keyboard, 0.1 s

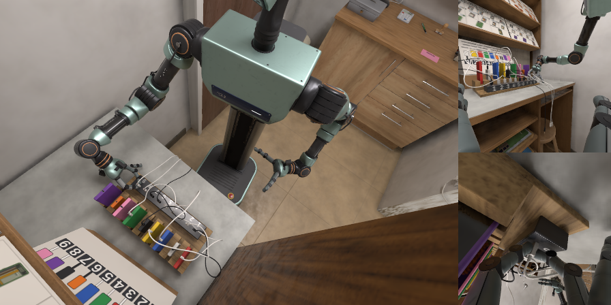R -282 930 272, 61 73 -32, 6 35 93, 48, tips 0 -12 144, 12 104 128, -12 4 142. L 243 901 360, -97 -20 -12, -13 5 99, 126, tips 0 96 132, 12 -103 128, -12 -103 128. Base. Camera 1848, 11 90 43, 99 -12 0

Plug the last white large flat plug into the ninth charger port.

R> x14 thumb 0 2 -1
